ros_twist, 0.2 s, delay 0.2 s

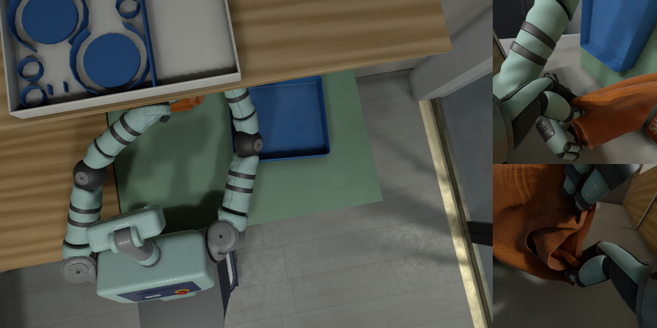R 786 -217 265, 78 1 -63, -1 100 0, 0, tips 17 36 103, 18 50 105, 4 48 105. L 663 -218 266, 73 0 -68, -1 100 0, 1, tips 14 -34 104, 17 -49 106, 3 -46 105. Base. Camera 251 -312 1244, 11 -2 -99, -17 -99 0

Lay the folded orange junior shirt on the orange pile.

right_twist: {linear: {x: 0.001, y: 0.025, z: -0.018}, angular: {x: -0.04, y: 0.01, z: 0.00}}
right_gripper: {position: 0.000}
right_thumb: {thumb_x: 0.000, thumb_y: 0.000, thumb_z: 0.000}
right_index: {index_x: 0.000, index_y: 0.000, index_z: 0.000}
right_middle: {middle_x: 0.000, middle_y: 0.000, middle_z: 0.000}
left_twist: {linear: {x: -0.003, y: 0.026, z: -0.017}, angular: {x: -0.08, y: 0.01, z: 0.00}}
left_gripper: {position: 0.000}
left_thumb: {thumb_x: 0.000, thumb_y: 0.000, thumb_z: 0.000}
left_index: {index_x: 0.000, index_y: 0.000, index_z: 0.000}
left_middle: {middle_x: 0.000, middle_y: 0.000, middle_z: 0.000}
cmd_vel: {linear: {x: 0.000, y: 0.000}, angular: {z: 0.00}}
